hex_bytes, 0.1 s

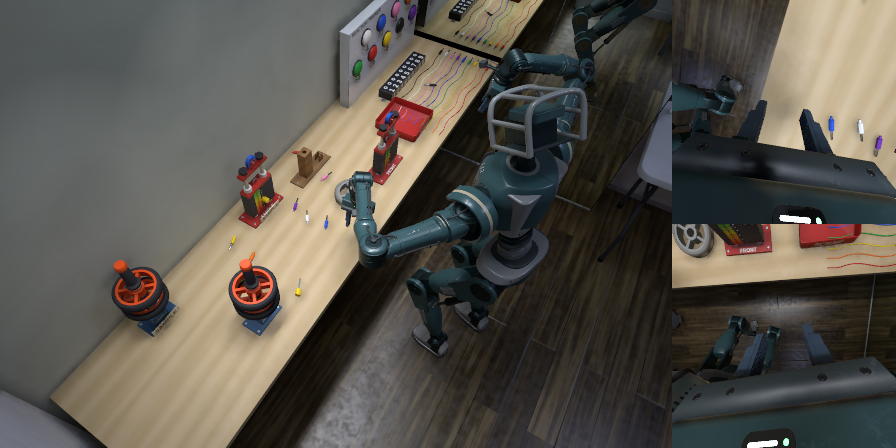R 534 1136 1366, -25 96 11, 39 -1 92, 50. L 55 1383 993, -10 98 -19, -90 0 44, 47. Base. Camera 1521, -1 81 59, 100 1 0

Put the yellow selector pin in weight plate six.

8008008008008008008AE800800800800800800926811804800
